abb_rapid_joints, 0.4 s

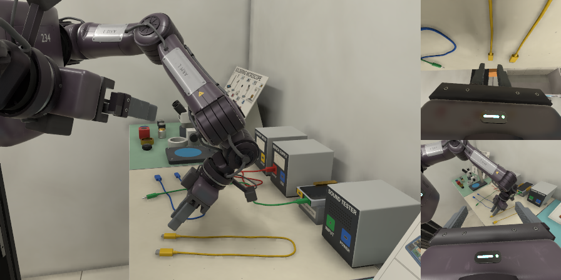R joints -29 73 54 118 -66 53 -120, 396 -258 337, 20 92 -34, 97 -24 -7, 110. L joints 97 -16 -138 52 -67 71 -22, 429 -40 47, -61 -4 -79, 7 -100 0, 28. Torso joints 675. Base. Camera 590 -699 433, -13 95 -30, 99 13 0
T_ROB_R: MoveAbsJ [-29.3,72.9,54.0,118.4,-66.1,53.2,-119.7], vmax, fine, tool0;
T_ROB_R: g_MoveTo 110.0;
T_ROB_L: MoveAbsJ [96.6,-15.6,-137.9,51.9,-66.5,70.5,-22.1], vmax, fine, tool0;
T_ROB_L: g_MoveTo 27.7;
Set_torso [674.6];
Set_base [0.0,0.0,0.0];

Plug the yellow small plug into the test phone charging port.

T_ROB_R: MoveAbsJ [-29.3,72.9,54.1,118.4,-66.1,53.2,-119.8], vmax, fine, tool0;
T_ROB_L: MoveAbsJ [92.4,-14.0,-136.3,51.2,-65.2,66.2,-20.6], vmax, fine, tool0;
Set_base [-0.1,-0.1,0.0];
